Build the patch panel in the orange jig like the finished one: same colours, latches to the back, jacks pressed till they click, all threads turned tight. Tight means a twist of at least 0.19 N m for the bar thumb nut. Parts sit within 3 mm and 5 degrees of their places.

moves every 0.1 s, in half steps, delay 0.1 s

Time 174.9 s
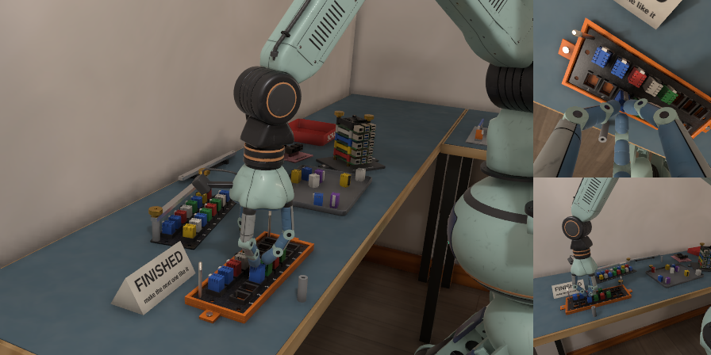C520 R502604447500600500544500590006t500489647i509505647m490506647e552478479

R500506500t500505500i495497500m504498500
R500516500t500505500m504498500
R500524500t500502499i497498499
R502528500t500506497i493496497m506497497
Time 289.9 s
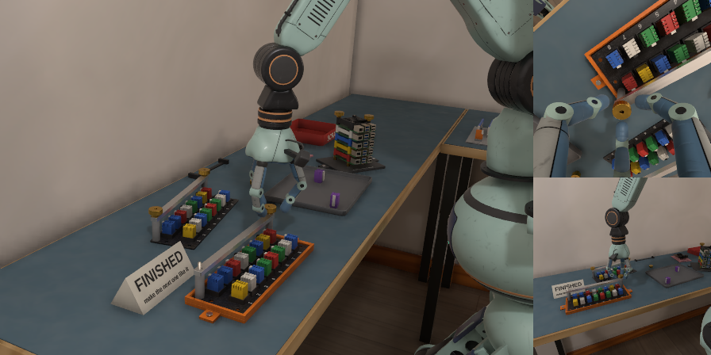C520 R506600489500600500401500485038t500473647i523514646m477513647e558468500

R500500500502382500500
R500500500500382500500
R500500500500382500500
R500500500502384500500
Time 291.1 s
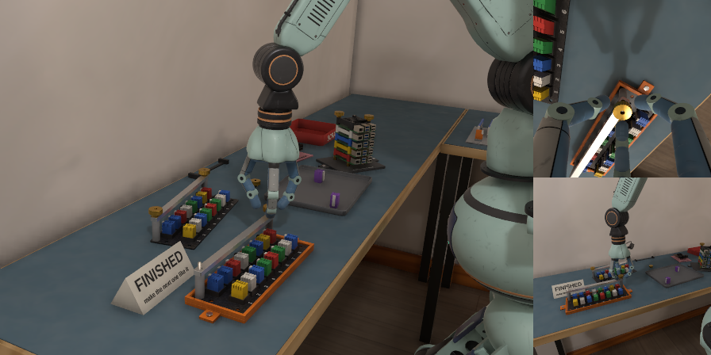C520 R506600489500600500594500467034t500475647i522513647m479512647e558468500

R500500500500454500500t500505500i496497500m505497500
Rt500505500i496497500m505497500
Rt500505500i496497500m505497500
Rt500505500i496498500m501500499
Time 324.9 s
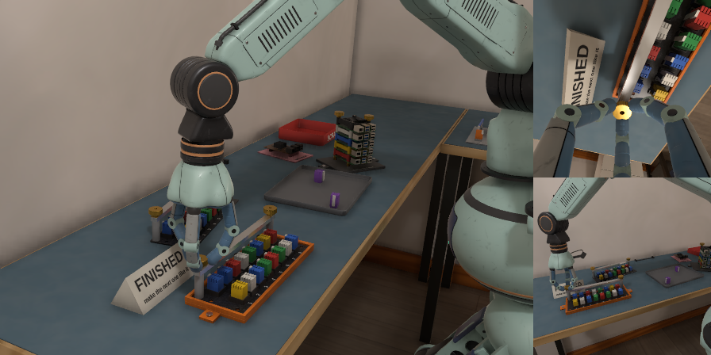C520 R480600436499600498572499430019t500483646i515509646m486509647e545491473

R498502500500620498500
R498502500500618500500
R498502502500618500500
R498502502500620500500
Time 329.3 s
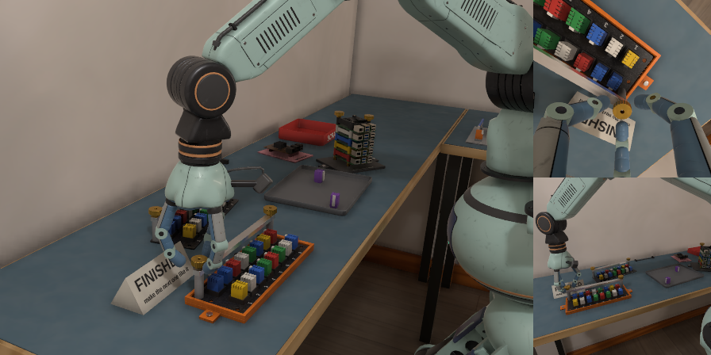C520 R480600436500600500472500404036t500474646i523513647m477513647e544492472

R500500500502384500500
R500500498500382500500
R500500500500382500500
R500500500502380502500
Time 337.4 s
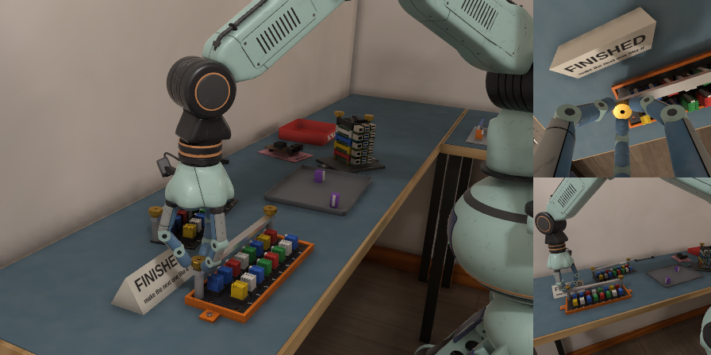C520 R480600436500600500598500517021t500482647i517509647m485509647e544492472

R500502500498616500500t500509496i488495494m511492494
R500500500500618500500t500510496i486496494m511491494
R500500500500618498500
R500500500498618498500
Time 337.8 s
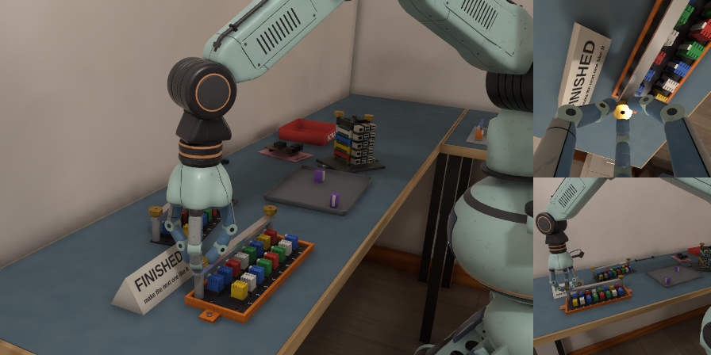C520 R480600436500600500579500439018t500483646i516507646m486509646e544492472

R500500500498620500500m512491493
R500500498500618500500
R500502498500618498500
R500502500498618498500
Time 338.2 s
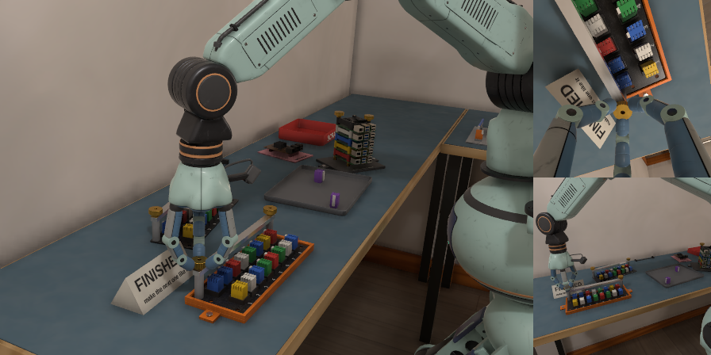C520 R480600436500600500503500400018t500483647i516508646m486509647e544492472

R500500500498620500500
R498500500500616500500
R498502500500618498500
R498502500498618500500
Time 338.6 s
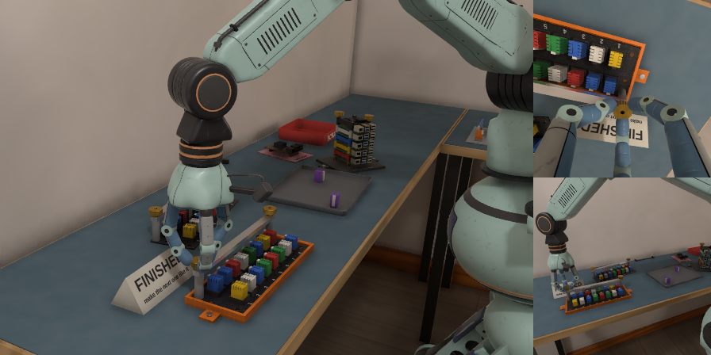C520 R480600436500600500425500434018t500483647i516508646m486509647e544492472

R498500500498616500500
R498500500500618500500
R498502500500620500500
R500500500498618500500
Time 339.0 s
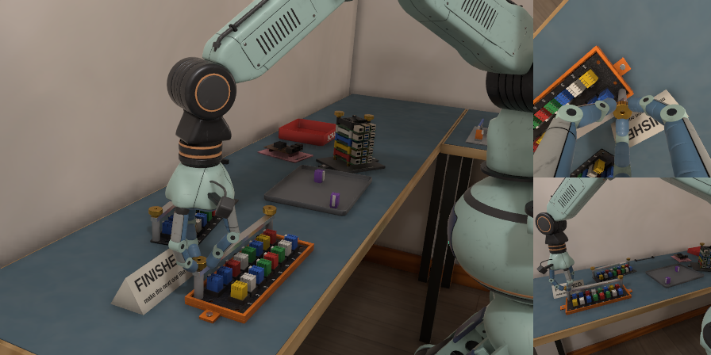C520 R480600436500600500401500516018t500483647i516508646m486509647e544492472

R500500502498618500500t500510495i487497494m512490493
R500502502500616500500
R500502500500616500500
R500500500500618500500
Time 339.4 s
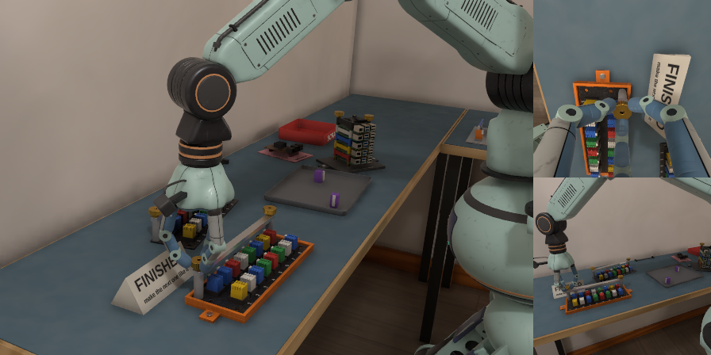C520 R480600435500600500449500586018t500483646i515508646m485508647e544492472

R500500502498620498500
R500502502498618500500t500505498i494498497m506495497
R500500500500618500500t500501500i500500501m501500500
R500500500500590500500t500498500i502501500m499501500
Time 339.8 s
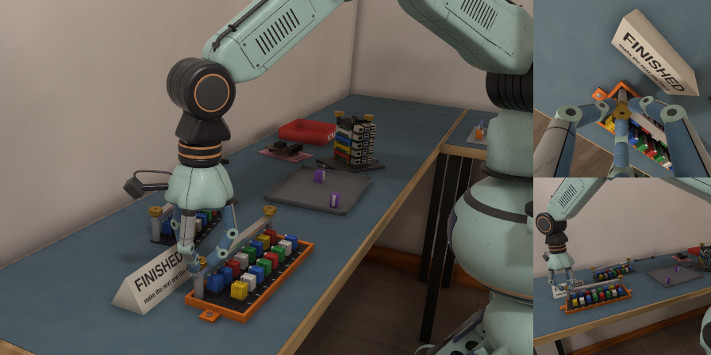C520 R480600436500600500535500594019t500483646i515508646m484508647e544492472

R500502500500546500500t500496500i503502500m497502500
Rt500492499i507505499m492504499
R500500500t500493500i507505500m492504499
Ri504503500m495503500
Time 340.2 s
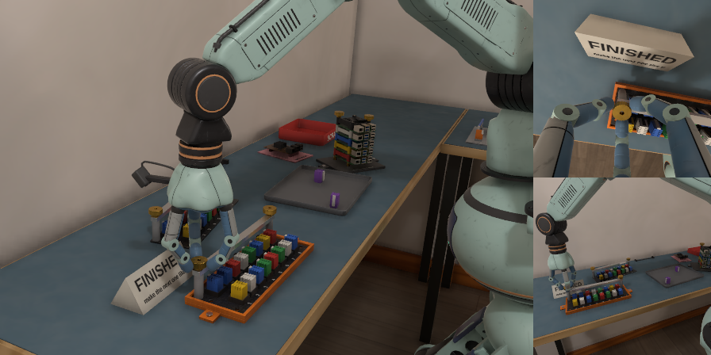C520 R480601436500600500570500571027t500478647i519510646m482510647e544492472

hold
R500500500500474500500
R500500500500428500500
R500500500500394500500
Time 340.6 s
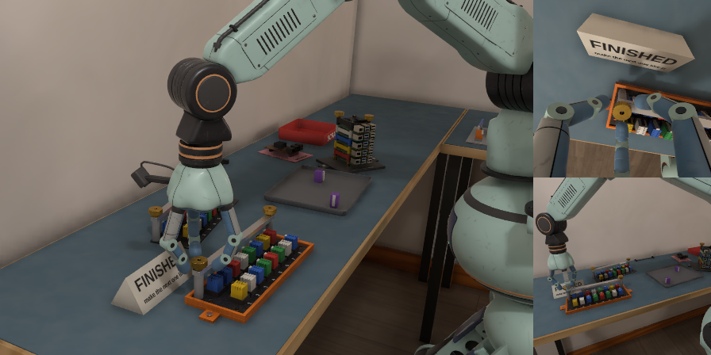C520 R480601436500600500564500577037t500474647i523513646m476513647e544492472

R500498500502382500500m501500500
R500498500502382500500
R500500498500382500500
R500500500500382500500
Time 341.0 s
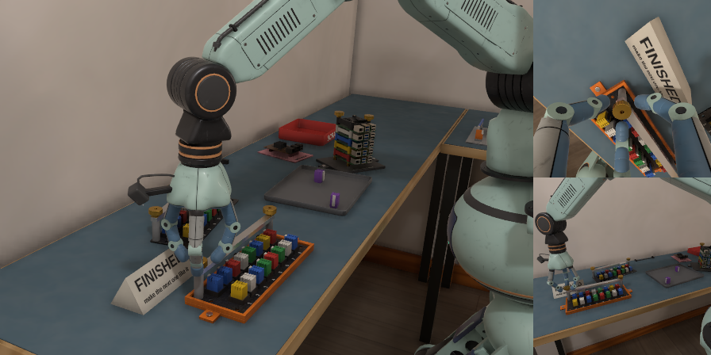C520 R480600436500600500487500599037t500474647i523513646m477513647e544492472

R500500500500382500500
R500500500500382500500
R500500500500380502500
R500500500500384502500
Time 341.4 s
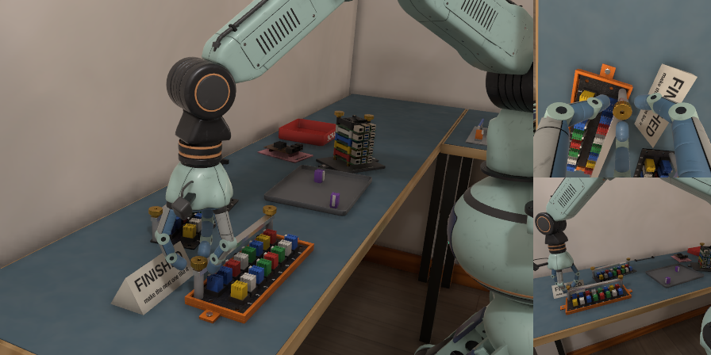C520 R480600435500600500415500552037t500474647i523513646m477513647e544492472

R500500500502382500500
R500500500502382500500
R500500500500384500500
R500500500500382500500
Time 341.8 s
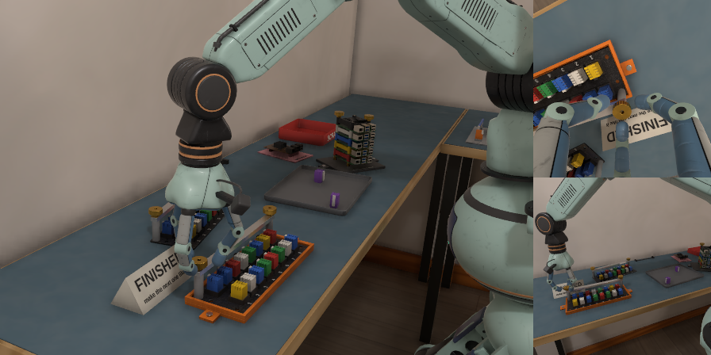C520 R480600435500600500405500468037t500474647i523513646m477513647e544492472

R500500500500384500500
R500500500502384500500
R500500500502382502500
R500500500500380502500
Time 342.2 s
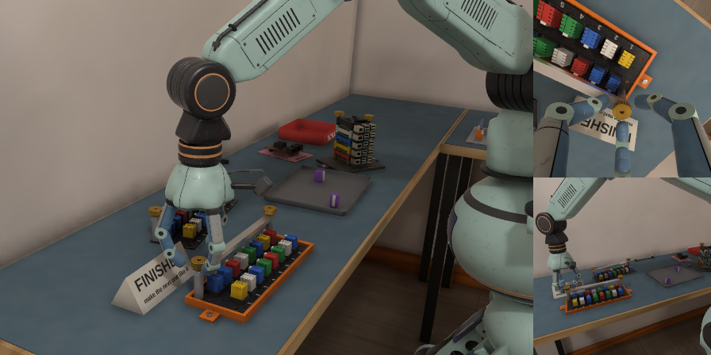C520 R480600436500600500464500407037t500474647i523513646m477513647e544492472

R500500500500382500500
R500500500502382500500
R500500500502382500500
R500500500500382500500
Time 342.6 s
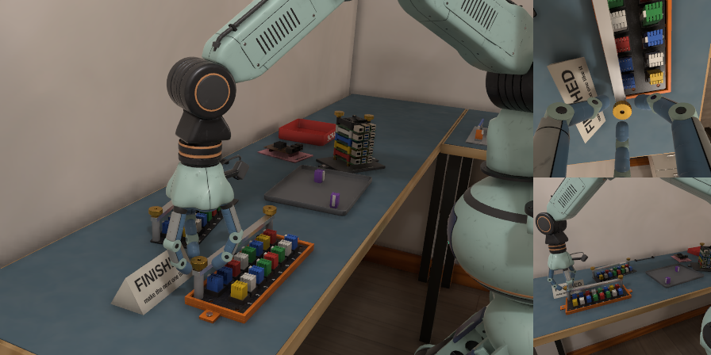C520 R480600436500600500550500413037t500474647i523513646m477513647e544492472

R500500500500382500500
R500500500500382502500t500505500i496498500m504497500
R500500498500382502500
R500500500500410500500t500505500m504497500
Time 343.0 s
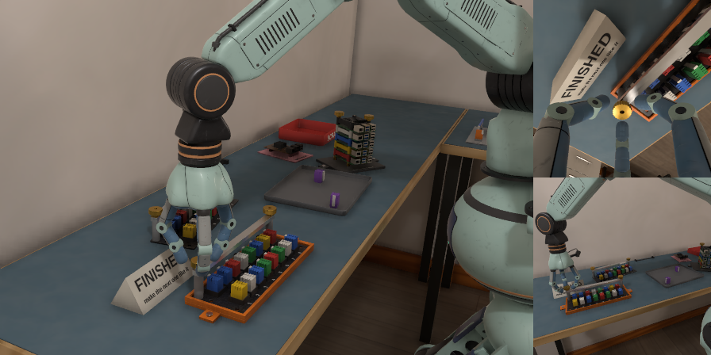C520 R480600435500600500599500484035t500474647i522513646m478513647e544492472

R500500500500454500500t500505500i496498500m505497500
Rt500505500m505498500
Rt500505500i496498500m505498500
Rt500500499i496498501m505497500
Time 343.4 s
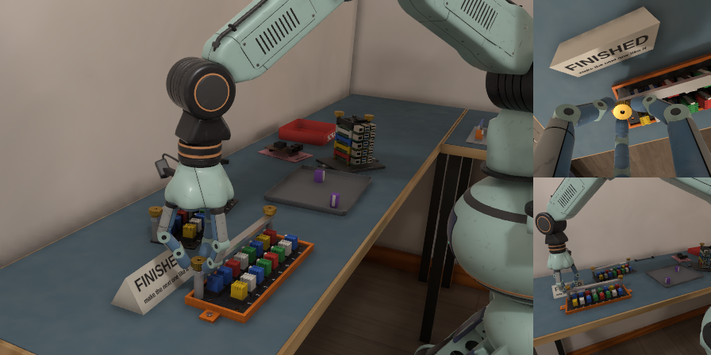C520 R480600435500600500597500526023t500481647i518510646m483509647e544492472

R500500500500526500500t500500499i496498500m500500499
R500502500500574500500t500505498i497498498m505497497
R500502500500606500500t500510497i492496495m509494495
R500502500500616500500t500511496i489496494m512492494
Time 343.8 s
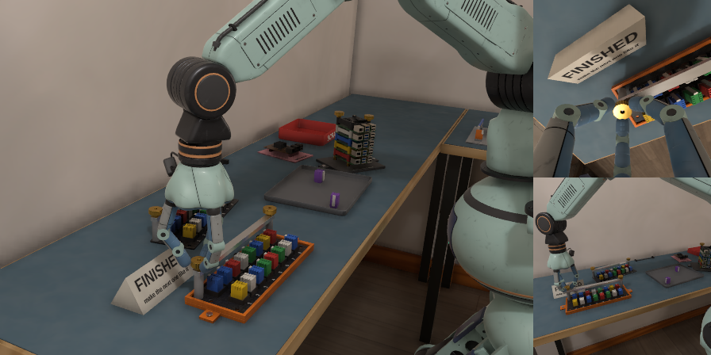C520 R480600435500600500600500500021t500481646i517508647m485510647e544492472

R500502500500616498500t500511496i488495494m512491493
R500500500498618498500t500510496i488496494m512490493
R500500500498618500500
R500500498500618500500i487496494
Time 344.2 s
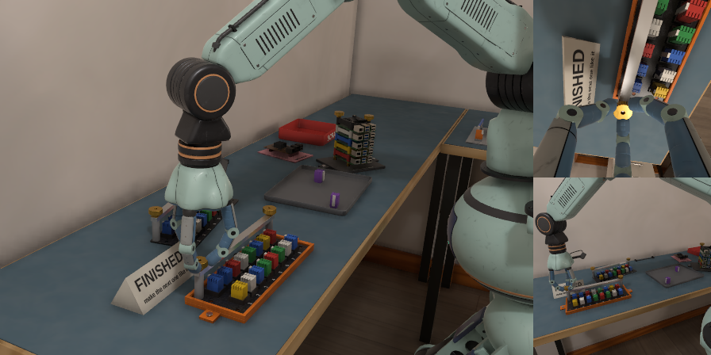C520 R480600436500600500564500423018t500484647i516508646m486510646e544492472

R500500498500618498500
R500502500498618498500
R500502500498618500500
R500500500500616500500
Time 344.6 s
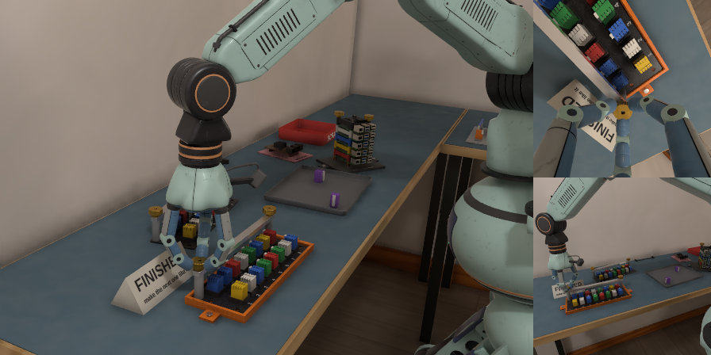C520 R480601436500600500481500402018t500484647i516508646m486509646e544492472

R498500500500616498500
R498502500498616500500
R498500500498618500500i487497494m511489493
R498500500498618500500
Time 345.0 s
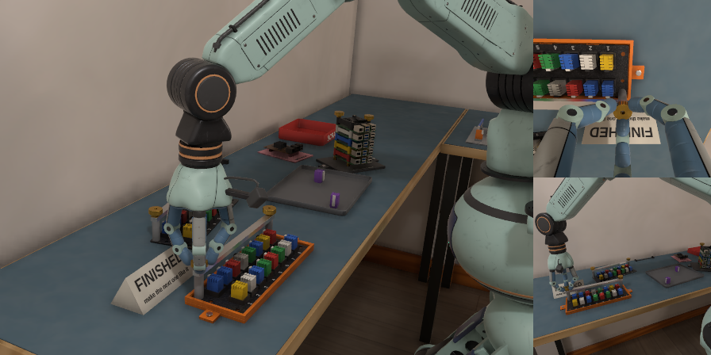C520 R480601435500600500412500452018t500483647i516508646m486509646e544492472

R498502500500620500500
R498500500500618500500
R498500500498618500500
R500502502498616500500
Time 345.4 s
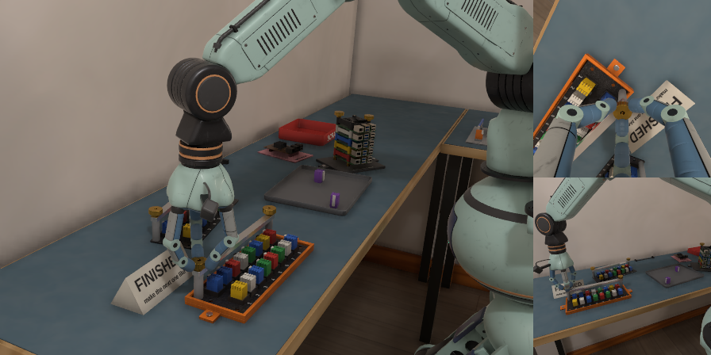C520 R480600435500600500407500538018t500483647i515509646m485509646e544492472

R500500502500616500500
R500500502500616498500
R500502500498618500500
R500502500500620500500
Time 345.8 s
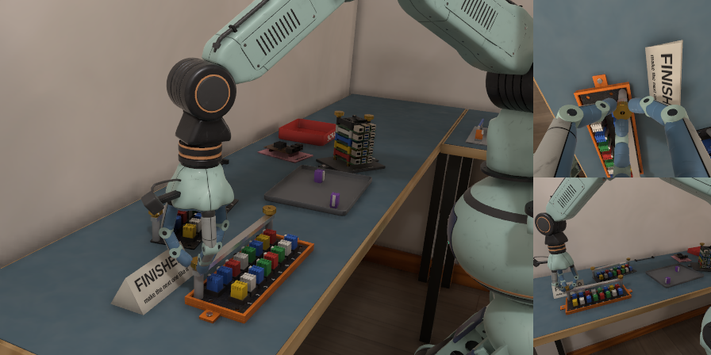C520 R480601435500600500469500595018t500483647i515509646m485508646e544492472

R500500500500618500500t500505498i494498498m506495497
R500500500500618500500t500499500i500499500m501500500
R502500500500590500500t500498500i502501500m498501500
R502502500500542500500t500496500i503502500m496501500
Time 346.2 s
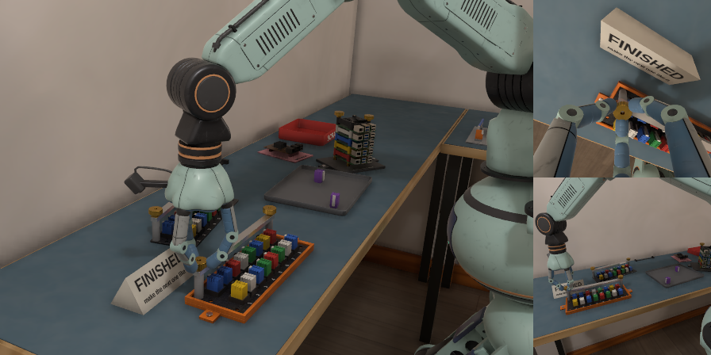C520 R480601435500600500555500583020t500483647i516509646m484509647e544492472

R500502500500512500500t500491500i507505500m492503500
Rt500491500i508506500
Rt500495500i504503500m496503500
hold
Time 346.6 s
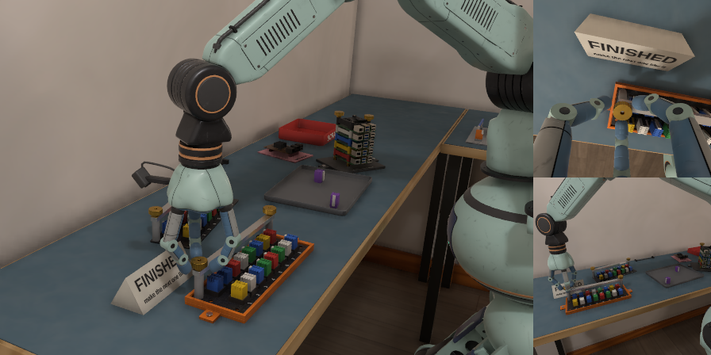C520 R480601435500600500570500571034t500475647i522512646m478512647e544492472

R500500500500474500500
R500500500500426500500
R500498500500394500500
R500498500500382500500
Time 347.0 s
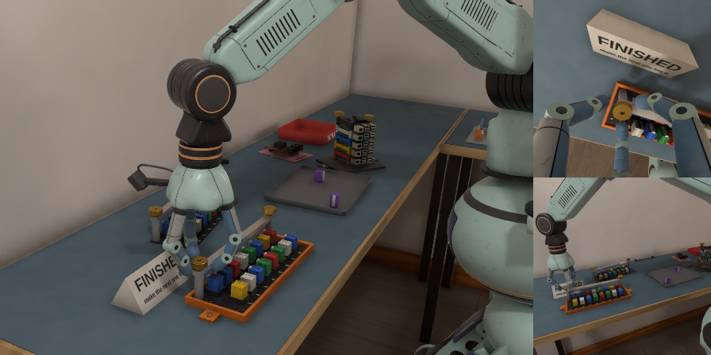C520 R480601435500600500550500586038t500473647i523514646m477513647e544492472

R500498500500382500500
R500500500500382502500
R500500500500382502500
R500500500502382500500
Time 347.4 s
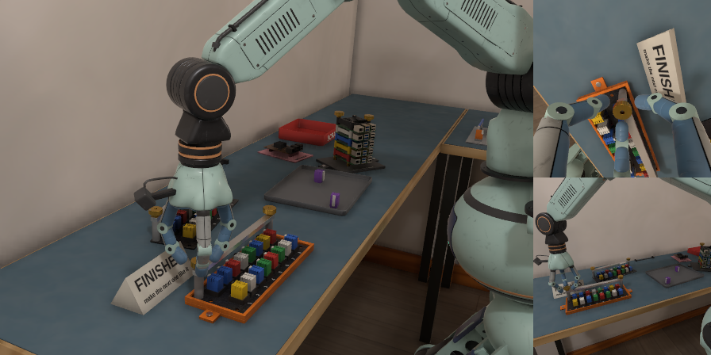C520 R480600435500600500466500594038t500473647i523514646m477513647e544492472

R498500500502384500500
R500500500500382500500
R500500500500382500500
R500500500500382502500
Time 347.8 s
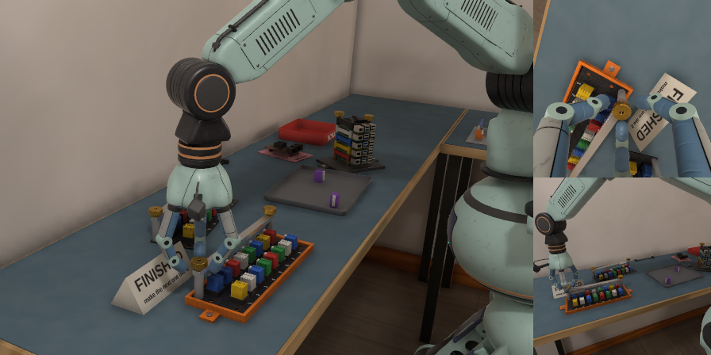C520 R480600435500600500406500533038t500473647i523514646m477513647e544492472

R500500500500382502500
R500500500502384500500
R500500500502382500500
R500500500500382500500
